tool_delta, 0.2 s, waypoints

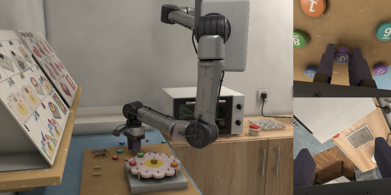R 451 54 1896, 0 100 0, 27 0 96, 94. L -60 498 1233, 0 100 0, -57 0 82, 25. Base. Camera 542, 0 21 98, 100 1 0

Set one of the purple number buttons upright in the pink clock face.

R500500500 L498470484500500537491 B500500500
